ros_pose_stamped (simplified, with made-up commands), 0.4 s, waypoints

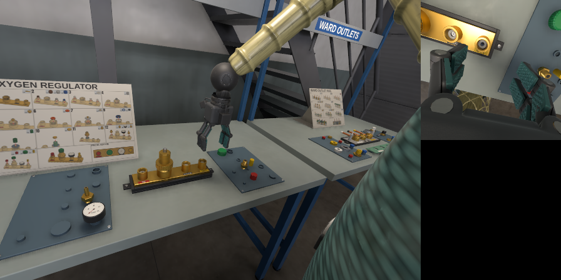R 623 -163 1018, 0 1 -100, -18 -98 -1, 79. Camera 181 255 1334, 66 -60 -45, -61 -78 14
pose: {position: {x: 0.6233, y: -0.1626, z: 1.0178}, orientation: {x: -0.996, y: 0.088, z: 0.000, w: 0.004}}
gripper: {position: 0.0786}

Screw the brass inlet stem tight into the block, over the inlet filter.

pose: {position: {x: 0.6019, y: -0.2220, z: 1.0078}, orientation: {x: -0.952, y: -0.305, z: -0.002, w: 0.004}}
gripper: {position: 0.0792}
